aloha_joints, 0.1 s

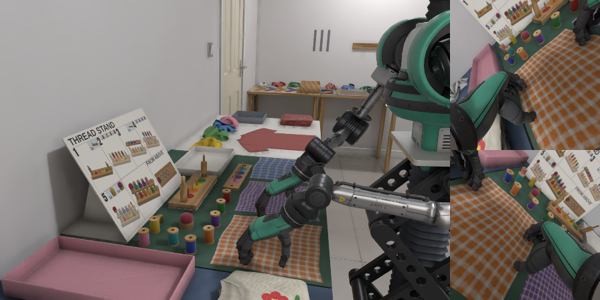R joints 32 10 -73 96 -3 -78 68, 379 108 18, -1 4 -100, 99 15 0, 60, tips 15 10 125, 21 84 125, 4 85 125, -12 85 122, -28 87 109. L joints -19 30 7 116 33 -55 -1, 387 309 21, 0 -4 -100, -99 14 -1, 60, tips 15 -9 124, 21 -84 125, 4 -85 125, -12 -85 122, -28 -87 109. Torso joints 304. Base. Camera 319 1011 496, 22 -93 -30, -97 -23 1
[-0.340, 0.531, 0.125, 2.026, 0.582, -0.965, -0.012, 0.63, 0.015, -0.009, 0.124, 0.021, -0.084, 0.125, 0.004, -0.085, 0.125, -0.012, -0.085, 0.122, -0.028, -0.087, 0.109, 0.551, 0.170, -1.277, 1.679, -0.059, -1.353, 1.186, 0.62, 0.015, 0.010, 0.125, 0.021, 0.084, 0.125, 0.004, 0.085, 0.125, -0.012, 0.085, 0.122, -0.028, 0.087, 0.109, 0.304, 0.000, 0.000, 0.000]

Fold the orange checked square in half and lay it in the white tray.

[-0.340, 0.527, 0.120, 2.019, 0.577, -0.957, -0.014, 0.63, 0.015, -0.010, 0.124, 0.021, -0.084, 0.125, 0.004, -0.084, 0.125, -0.012, -0.085, 0.122, -0.028, -0.087, 0.109, 0.548, 0.169, -1.279, 1.669, -0.062, -1.344, 1.188, 0.63, 0.015, 0.009, 0.125, 0.021, 0.085, 0.125, 0.004, 0.085, 0.125, -0.012, 0.085, 0.122, -0.027, 0.087, 0.109, 0.304, 0.000, 0.000, 0.001]
